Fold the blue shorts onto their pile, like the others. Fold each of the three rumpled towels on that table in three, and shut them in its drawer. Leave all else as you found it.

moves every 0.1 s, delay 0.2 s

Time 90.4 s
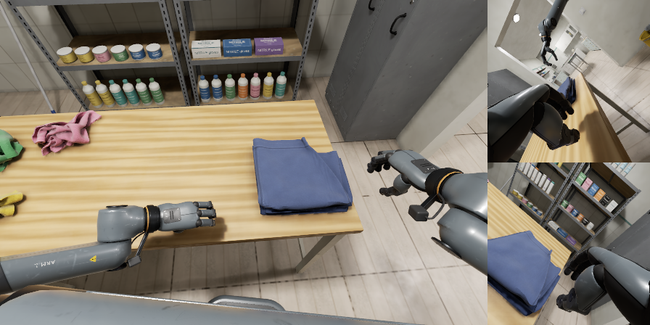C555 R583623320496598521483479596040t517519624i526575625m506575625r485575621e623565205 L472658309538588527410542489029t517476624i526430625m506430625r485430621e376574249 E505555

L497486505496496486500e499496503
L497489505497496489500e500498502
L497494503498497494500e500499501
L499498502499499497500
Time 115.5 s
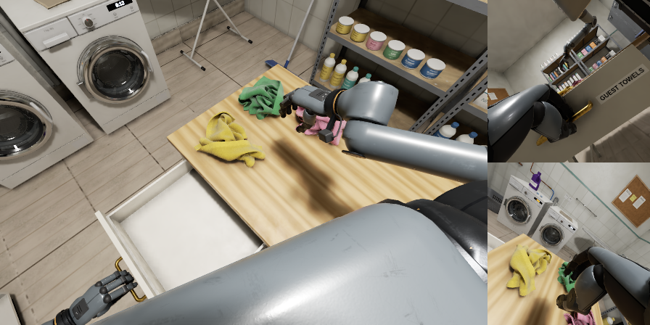C560 R534622349487598517441479578040t517519624i526575625m506575625r485575621e621563265 L416693257553570548448571453005t516463624i524442625m506442625r486440622e393596198 E478560

Li500498500m500499500r500499500
Lt501504500i500496500m500497500r500498500
Lt501506501i500497501
Lt501508501i500496501m500495501r500496500
L501499500t500505501
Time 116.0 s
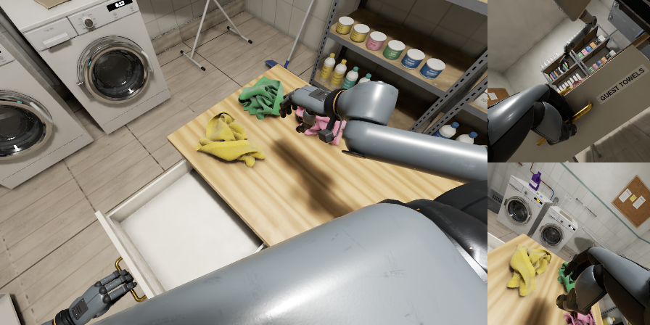C560 R534622349487598517441479578040t517519624i526575625m506575625r485575621e621563265 L416693257553570548448571453009t516465623i525439624m506440624r486438621e393596198 E478560

Li500498500
L500500500m500499500
Lt500502500i500497500m500497500r500497500
hold
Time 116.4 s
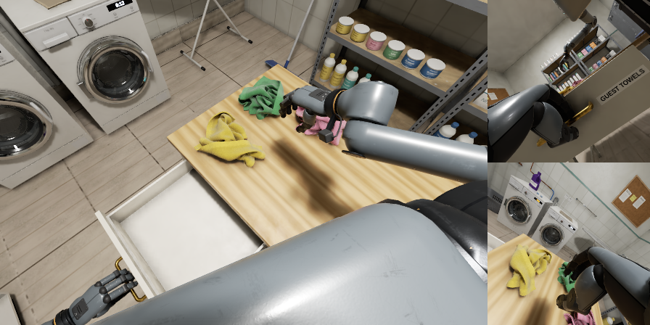C560 R534621349487598517441479578040t517519624i526575625m506575625r485575621e621563265 L416692257553570548448571453021t517472624i525435625m506435625r486434621e392596197 E478560

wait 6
R508500500500501500500 L496495496t500501500i500499500
R515500500500503500500t500501500i500499500m500499500r500499500 L491490491m500499500r500499500
R518500499500505500500 L488483489i500499500
R517499499500506500500 L488475491t500502500i500499500
